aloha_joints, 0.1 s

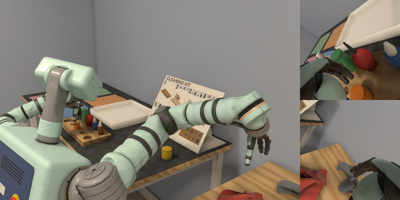R joints 125 13 84 102 -17 -139 -28, 527 -439 1033, 0 0 -100, 100 0 0, 81, tips 13 -10 103, 18 89 104, 3 90 105. L joints 23 80 16 107 89 -110 89, 524 512 873, 0 0 -100, -79 -61 0, 47, tips 13 -9 105, 18 -69 105, 3 -69 105. Torso joints 107. Base. Camera -238 -751 1461, 68 66 -32, 70 -72 0
[0.396, 1.396, 0.276, 1.870, 1.546, -1.911, 1.545, 0.58, 0.013, -0.009, 0.105, 0.018, -0.069, 0.105, 0.003, -0.069, 0.105, 2.177, 0.225, 1.460, 1.782, -0.297, -2.418, -0.489, 1.00, 0.013, -0.010, 0.103, 0.018, 0.089, 0.104, 0.003, 0.090, 0.105, 0.107, 0.000, 0.000, 0.000]

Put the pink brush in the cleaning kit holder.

[0.433, 1.481, 0.278, 1.869, 1.655, -1.956, 1.591, 0.58, 0.013, -0.008, 0.105, 0.018, -0.070, 0.105, 0.003, -0.069, 0.105, 2.177, 0.226, 1.460, 1.781, -0.297, -2.418, -0.489, 1.00, 0.013, -0.010, 0.103, 0.018, 0.089, 0.104, 0.003, 0.090, 0.105, 0.107, 0.000, 0.000, 0.000]
